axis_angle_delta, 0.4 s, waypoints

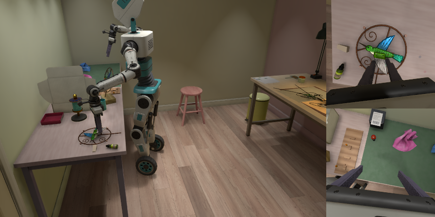R 431 -247 1072, 31 14 -94, 41 -91 0, 128. L 110 743 826, 0 0 -100, 64 -77 0, 39. Base. Camera -531 1921 1579, 17 -88 -43, -98 -18 -2

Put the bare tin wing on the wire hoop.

left position: 0.1 0.0 -1.3; gripper: 3.5
base: 0.0 0.0 0.0
